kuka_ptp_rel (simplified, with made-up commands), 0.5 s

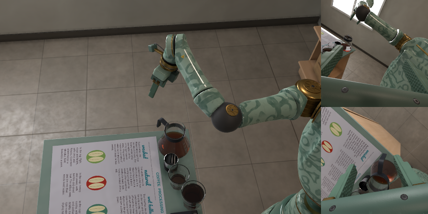R joints 100 23 75 91 58 121 -71, 258 -693 249, 27 -18 -95, -96 -15 -24, 68. L joints 59 19 -20 94 -88 105 -61, 392 52 392, -39 -92 -7, -91 37 20, 110. Torso joints 555. Camera 931 -139 1311, -47 -37 -80, -63 77 1

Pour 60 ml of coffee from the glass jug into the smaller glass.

R: PTP_REL {A1 -2.33, A2 9.24, A3 7.34, A4 -20.94, A5 -12.47, A6 8.70, A7 14.09}
R: GRIP(61.0)
